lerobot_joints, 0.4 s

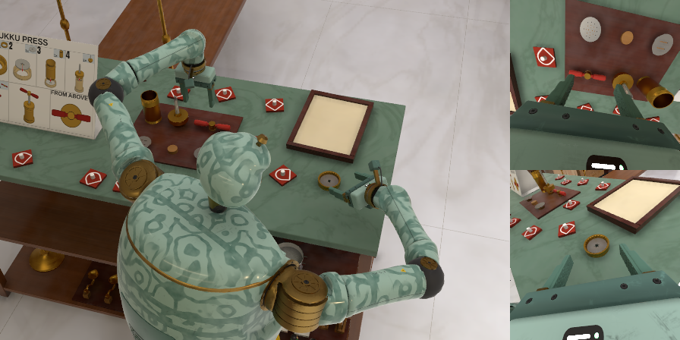R joints 85 30 -91 80 141 -33 123, 602 9 61, 19 87 -45, 98 -21 1, 86. L joints 128 71 -113 83 135 -112 71, 505 500 161, 0 -1 -100, -40 91 -1, 74. Torso joints 240. Base. Camera -494 -708 1507, 49 48 -73, 68 -74 -3
{"right_j1.pos": 84.7, "right_j2.pos": 30.5, "right_j3.pos": -91.1, "right_j4.pos": 80.4, "right_j5.pos": 141.1, "right_j6.pos": -33.2, "right_j7.pos": 123.0, "right_grip.pos": 78, "left_j1.pos": 128.0, "left_j2.pos": 70.9, "left_j3.pos": -113.2, "left_j4.pos": 83.2, "left_j5.pos": 135.3, "left_j6.pos": -112.3, "left_j7.pos": 71.4, "left_grip.pos": 67, "t1.pos": 240.4, "forward.pos": 0.0, "left.pos": 0.0, "turn_left.pos": 0.0}

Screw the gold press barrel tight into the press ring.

{"right_j1.pos": 84.0, "right_j2.pos": 26.8, "right_j3.pos": -91.3, "right_j4.pos": 77.1, "right_j5.pos": 140.3, "right_j6.pos": -31.8, "right_j7.pos": 122.6, "right_grip.pos": 78, "left_j1.pos": 129.2, "left_j2.pos": 75.0, "left_j3.pos": -114.9, "left_j4.pos": 64.6, "left_j5.pos": 134.2, "left_j6.pos": -115.4, "left_j7.pos": 57.0, "left_grip.pos": 67, "t1.pos": 237.2, "forward.pos": 0.0, "left.pos": -0.1, "turn_left.pos": 0.0}
